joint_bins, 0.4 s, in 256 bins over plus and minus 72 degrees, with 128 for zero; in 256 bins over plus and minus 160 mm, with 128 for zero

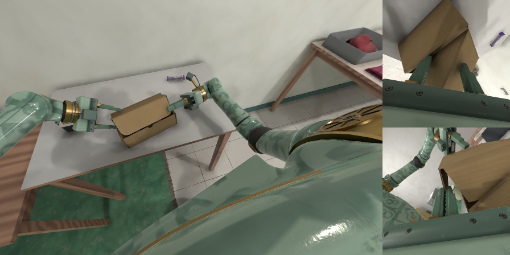R joints 28 22 -6 78 147 -108 -9, 486 -153 130, 0 100 0, 76 0 -65, 2. L joints 75 29 -76 75 125 -69 91, 566 42 112, 0 -70 -71, 64 -55 54, 57. Torso joints 294. Base. Camera 142 -37 536, 46 -29 -84, -53 -85 0

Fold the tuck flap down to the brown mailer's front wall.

125 134 123 136 130 137 158 1 128 128 128 127 128 128 128 134 129 128 128 128
